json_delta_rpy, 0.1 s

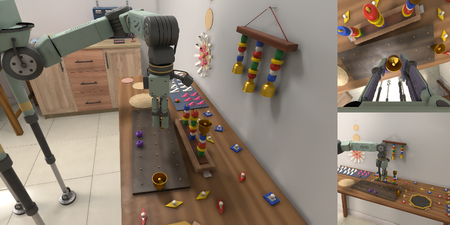R 650 -245 125, 1 0 -100, -33 -94 0, 33. Base. Camera 564 -737 468, 18 82 -54, 98 -21 1

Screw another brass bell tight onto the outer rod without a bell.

{"arm": {"position": {"x": 6.2, "y": 8.7, "z": 3.2}, "rotation": {"roll": 0.0, "pitch": 0.2, "yaw": 11.8}, "grip": 0.23}}
